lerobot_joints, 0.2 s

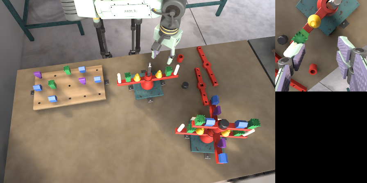R joints 34 113 -72 96 116 -104 -67, 670 156 163, 1 0 -100, -69 -72 -1, 54. Torso joints 584. Camera 1126 -23 776, -45 8 -89, 13 99 2
{"j1.pos": 34.1, "j2.pos": 113.4, "j3.pos": -71.7, "j4.pos": 95.9, "j5.pos": 115.8, "j6.pos": -103.9, "j7.pos": -67.3, "grip.pos": 45, "t1.pos": 583.8}

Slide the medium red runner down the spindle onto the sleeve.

{"j1.pos": 26.6, "j2.pos": 113.0, "j3.pos": -71.9, "j4.pos": 97.4, "j5.pos": 115.7, "j6.pos": -103.1, "j7.pos": -70.5, "grip.pos": 45, "t1.pos": 584.2}
